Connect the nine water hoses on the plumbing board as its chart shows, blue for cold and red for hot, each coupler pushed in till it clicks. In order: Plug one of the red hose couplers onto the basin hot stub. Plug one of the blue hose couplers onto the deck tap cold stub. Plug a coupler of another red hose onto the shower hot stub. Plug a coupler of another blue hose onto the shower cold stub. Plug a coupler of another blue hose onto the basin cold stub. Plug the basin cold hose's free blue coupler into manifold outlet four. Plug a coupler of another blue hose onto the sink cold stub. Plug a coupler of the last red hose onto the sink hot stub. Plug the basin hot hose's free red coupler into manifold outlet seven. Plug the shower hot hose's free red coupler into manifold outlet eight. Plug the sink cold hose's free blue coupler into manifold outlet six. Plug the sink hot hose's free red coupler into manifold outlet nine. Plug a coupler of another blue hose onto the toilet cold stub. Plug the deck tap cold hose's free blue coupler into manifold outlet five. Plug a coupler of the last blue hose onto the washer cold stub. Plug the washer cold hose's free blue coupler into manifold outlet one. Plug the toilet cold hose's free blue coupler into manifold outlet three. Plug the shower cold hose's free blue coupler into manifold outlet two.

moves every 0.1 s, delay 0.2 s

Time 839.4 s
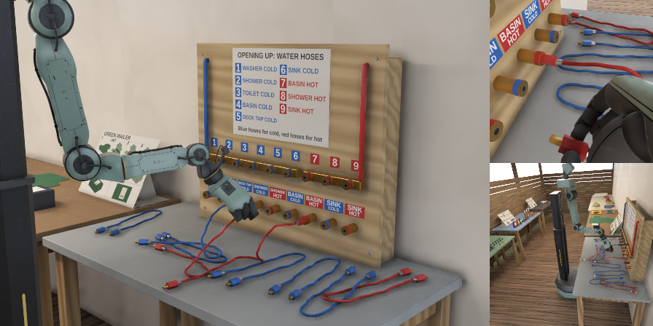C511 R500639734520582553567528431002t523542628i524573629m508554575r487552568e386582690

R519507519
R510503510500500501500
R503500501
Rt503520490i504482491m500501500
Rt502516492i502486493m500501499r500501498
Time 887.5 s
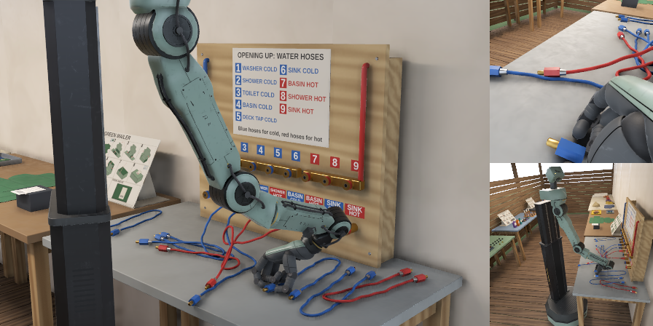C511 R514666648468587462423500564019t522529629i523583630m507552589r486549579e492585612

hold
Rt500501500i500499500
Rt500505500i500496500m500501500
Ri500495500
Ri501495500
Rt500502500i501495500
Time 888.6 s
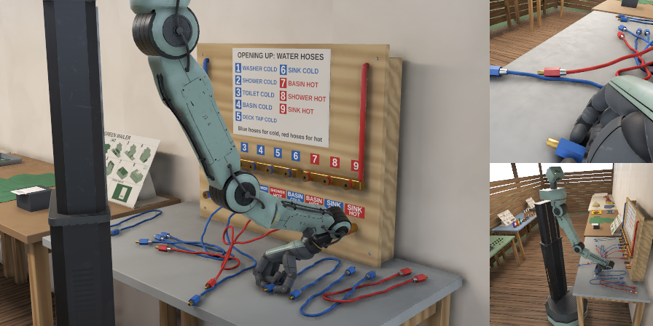C511 R514666648468587462423500564011t523533629i524573630m508553589r486549580e492585612

Ri501495500
Rt500502499i500498499
Rt500511497i501491495m500499498r500500498
Rt501519493i503484490m500500496r500500496
Rt501518493
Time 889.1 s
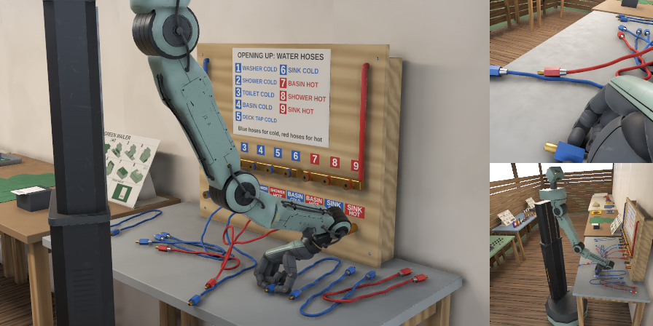C511 R514667648468587462423500564010t523532628i524568631m508553589r486549580e492585612

Rt501518492i503483490m500500496r500500496
Rt501515494i502484492m500500496r500500497
Rt502517492i502482490r500500497
Rt503519490i502480488m500500496r500501497
Rt503523488i503477486m500500496r500501497
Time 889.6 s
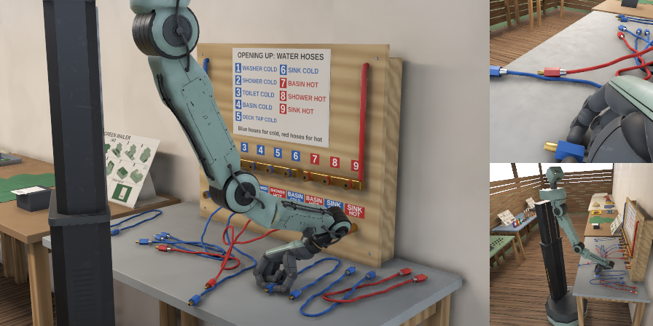C511 R514666648468587462423500564005t522536629i527569631m508553583r487549574e492585612

R500492501500503498500t503524487i505476485r500501497
R501480503501507496500m501500497r500501497
R501470506502514496500t504522488i504480488m501501497
R501464509501523498500t505523486i505479487r500501498
R502461513499528500500t505524485i505478486r500501499
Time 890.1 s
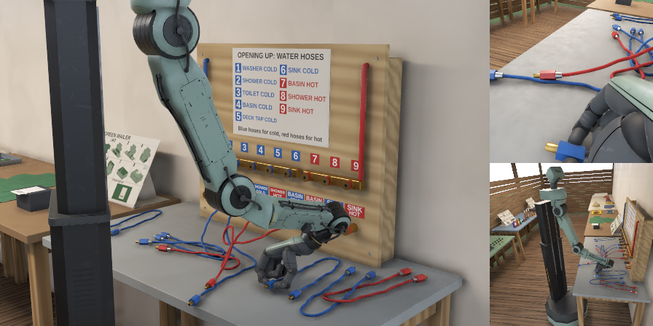C511 R514661649469589465428502570005t520536630i525567630m508553578r486550569e485589607

R503460517497531502500
R504463519496532503500
R503468519496532503500
R502471519497533502500
R502473519497533501500
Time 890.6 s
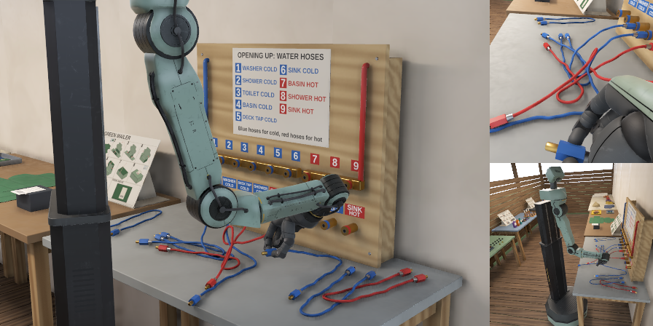C511 R515640658455588483475506597005t521537630i525567630m509554576r486551567e476592600

R502476520498533500500
R502478521498533500500
R501481522497533501500
R500484523497533502500
R500487524498532501500
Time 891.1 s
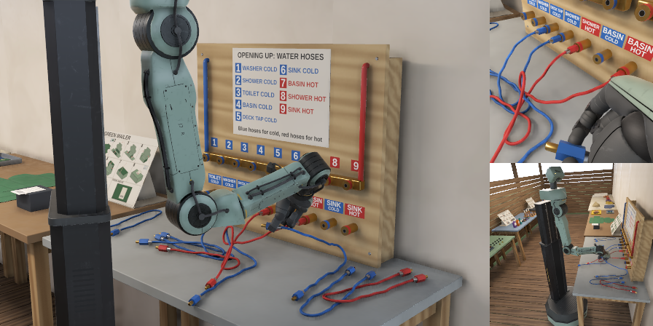C511 R516626670451587508536512593005t521537630i525568630m509554576r486551567e464594594

R500491525499530501500
R499495525499529501500
R498499524499528501500
R498502523499527501500
R497505522499526502500
